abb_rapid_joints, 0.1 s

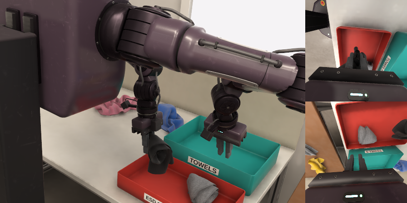R joints 68 81 -90 127 -58 -29 128, 405 -298 1043, 34 0 -94, 0 100 0, 14. L joints 77 11 -108 97 -63 -15 84, 360 -51 967, 0 -14 -99, 100 0 0, 15. Torso joints 914. Base. Camera -434 -608 1551, 75 53 -39, 60 -80 8
T_ROB_R: MoveAbsJ [67.5,81.0,-89.8,127.3,-57.5,-29.2,127.6], vmax, fine, tool0;
T_ROB_R: g_MoveTo 14.0;
T_ROB_L: MoveAbsJ [76.7,10.5,-107.9,96.7,-62.8,-14.8,83.6], vmax, fine, tool0;
T_ROB_L: g_MoveTo 14.7;
Set_torso [914.4];
Set_base [0.0,0.0,0.0];

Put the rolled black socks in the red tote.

T_ROB_L: MoveAbsJ [75.9,10.3,-108.2,95.7,-62.0,-14.6,82.7], vmax, fine, tool0;
T_ROB_L: g_MoveTo 10.0;
